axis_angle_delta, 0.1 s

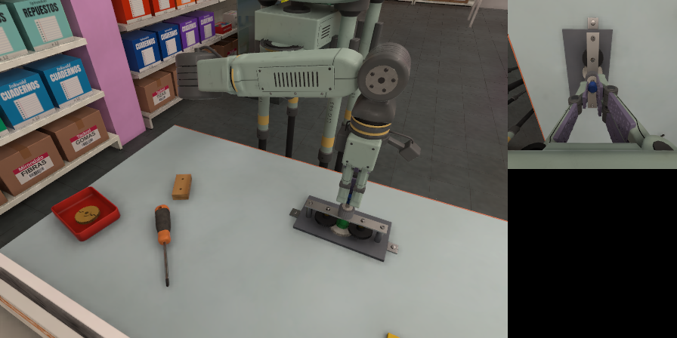R 540 352 111, 0 0 -100, 99 14 0, 13. Base. Camera 1002 440 520, -64 -45 -63, -57 82 0

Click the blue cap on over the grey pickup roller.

position: 0.1 0.0 -0.3; rotation: 0.94 0.21 -0.26 0.1; gripper: 0.0
base: 0.0 0.0 0.0
